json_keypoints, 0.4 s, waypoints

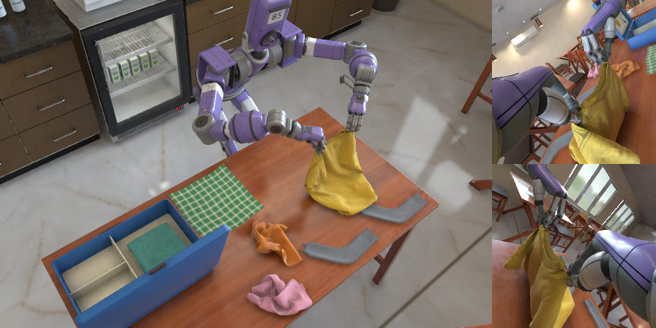R 632 -105 238, 24 29 -93, 57 73 38, 0, tips 14 42 124, 22 51 126, 5 46 124, -13 47 122. L 632 64 240, 24 -30 -92, -57 73 -38, 0, tips 14 -41 125, 21 -53 126, 3 -50 126, -13 -47 121. Base. Camera 1343 -1045 1486, -49 41 -77, 61 79 3
{"right": {"points": [603.6, -140.1, 349.0, 626.7, -112.1, 234.2, 638.2, -97.5, 241.8], "thumb": [13.8, 42.2, 124.5], "index": [21.9, 51.3, 126.0], "middle": [4.7, 45.7, 124.3], "ring": [-12.9, 47.3, 121.7]}, "left": {"points": [603.6, 99.5, 350.9, 626.8, 71.3, 236.1, 638.2, 56.8, 243.7], "thumb": [14.4, -41.4, 125.4], "index": [20.6, -52.9, 126.4], "middle": [3.0, -49.6, 125.6], "ring": [-12.9, -46.9, 121.2]}, "base": [0.0, 0.0, 0.000]}

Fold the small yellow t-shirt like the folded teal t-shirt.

{"right": {"points": [572.7, -131.4, 312.3, 585.7, -112.7, 194.1, 596.6, -96.8, 199.5], "thumb": [19.1, 75.2, 106.7], "index": [18.5, 28.8, 115.1], "middle": [5.0, 38.1, 119.7], "ring": [-12.9, 47.2, 121.7]}, "left": {"points": [571.9, 91.7, 313.7, 585.4, 72.2, 195.7, 596.2, 56.3, 201.2], "thumb": [18.8, -77.2, 107.6], "index": [19.2, -30.2, 116.2], "middle": [5.0, -39.8, 120.2], "ring": [-12.8, -47.2, 121.6]}, "base": [-0.5, 0.0, 0.000]}
